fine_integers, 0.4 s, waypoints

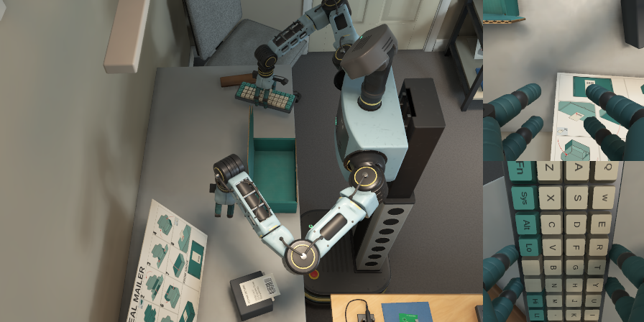R 352 -393 906, 1 -1 -100, 35 94 0, 81, tips 19 -48 131, 19 49 131, -19 49 131, -19 -49 132. L 487 203 1071, 14 -1 -99, 1 100 -1, 41, tips 18 29 131, 19 -29 131, -19 -29 131, -19 29 131. Base. Camera 355 916 2409, 5 -55 -83, -100 -2 -5
35209,-39306,90573,5513,30786,-68,8142,1870,-4838,13108,1857,4924,13148,-1857,4910,13129,-1857,-4855,13159,48655,20256,107091,122,29996,-104,4115,1827,2851,13092,1857,-2883,13096,-1857,-2855,13120,-1857,2880,13060,0,0,0

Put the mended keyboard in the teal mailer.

30445,-27002,92990,14690,27782,-84,6673,1865,-2213,12926,1857,1028,12687,-1857,812,12531,-1857,-929,12625,48707,20302,107061,118,29997,-109,4141,1869,2784,13141,1857,-2921,13086,-1857,-2845,13122,-1857,2854,13064,-6,-2,0
